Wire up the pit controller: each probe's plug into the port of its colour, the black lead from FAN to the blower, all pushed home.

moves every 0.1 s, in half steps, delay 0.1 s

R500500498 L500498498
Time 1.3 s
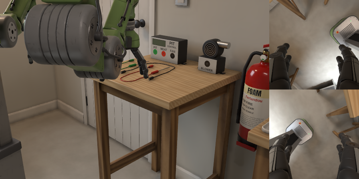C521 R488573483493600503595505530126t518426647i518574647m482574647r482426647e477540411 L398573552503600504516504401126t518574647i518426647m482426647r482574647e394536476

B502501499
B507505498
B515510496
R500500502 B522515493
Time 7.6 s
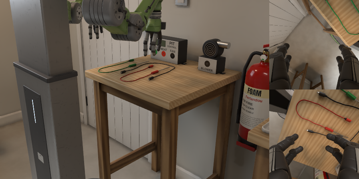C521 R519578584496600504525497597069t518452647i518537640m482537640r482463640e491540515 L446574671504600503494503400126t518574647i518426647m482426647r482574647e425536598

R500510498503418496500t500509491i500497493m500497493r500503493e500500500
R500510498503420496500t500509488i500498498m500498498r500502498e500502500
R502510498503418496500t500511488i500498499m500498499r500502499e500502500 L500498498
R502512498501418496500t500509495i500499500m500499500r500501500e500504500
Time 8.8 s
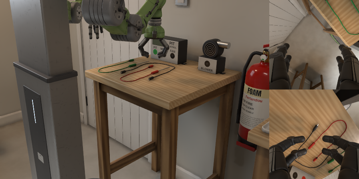C521 R520586584497600502400497496039t518472631i518527630m482527630r482473630e491540514 L446573671504600503494503400126t518574647i518426647m482426647r482574647e425536598

R502510498502420498500i500501500m500501500r500499500
R502510498502418498500
R502510498502418498500
R500510498502418498500
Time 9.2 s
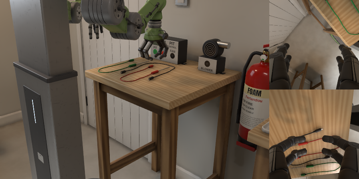C521 R521589584498600501426499433039t518473631i518527630m482527630r482473630e490538514 L446573671504600503494503400126t518574647i518426647m482426647r482574647e425536598

R500510498502418498500
R502510498502420498500
R502512498502420498500
R502510498502418498500
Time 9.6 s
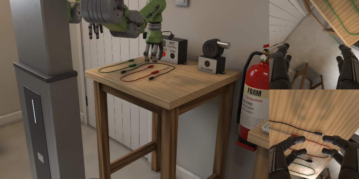C521 R521591584499600501471501404039t518473631i518527630m482527630r482473630e490537514 L446573671504600503494503400126t518574647i518426647m482426647r482574647e425536598

R500510498500418498500
R500512498500418498500
R502512498500418498500
R502510498500422498500
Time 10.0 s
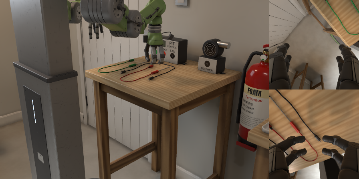C521 R521594584500600500532500405039t518473631i518527630m482527630r482473630e490537514 L446573671504600503494503400126t518574647i518426647m482426647r482574647e425536598

R502508498502430500500
R500506498502442500500
R500504498500458500500
R500504498500474498500
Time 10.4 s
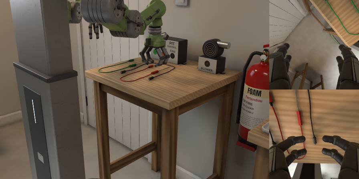C521 R521596584500600500573500432039t518473631i518527630m482527630r482473630e490537513 L446573671504600503494503400126t518574647i518426647m482426647r482574647e425536598

R500502498500488500500
R500500498500496500500
hold
hold
hold
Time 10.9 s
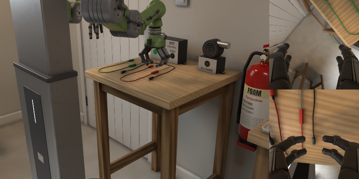C521 R522596584500600500579500438039t518473631i518527630m482527630r482473630e490537514 L446573671504600503494503400126t518574647i518426647m482426647r482574647e425536598

hold
R499498496
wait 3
R498510498t500505500i500495500m500495500r500505500e500514502 Le500498500
R498522498498500502500
R498536498
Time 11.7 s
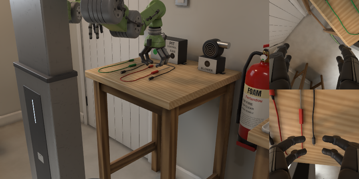C521 R521597584500600500579500438037t518474631i518527630m482527630r482473630e490538514 L446574671504600503494503400126t518574647i518426647m482426647r482574647e425536598

R498544498498500502500t500501499i500497499m500497499r500503499
R497546496496500503500t500509495i500484492m500484492r500516492
R498540498t500502500i500497500m500497500r500503500
R500532498t500500501i500498500m500498500r500502500
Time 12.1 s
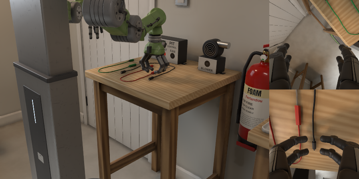C521 R521606584498600497579500438023t518479629i518519628m482519628r482481628e491542515 L446573671504600503494503400126t518574647i518426647m482426647r482574647e425536598

R500524498t500505499i500492498m500492498r500508498
R500516498t500500501i500503502m500503502r500497502
R500514498500500500500
Rt500496502m500508503r500492503
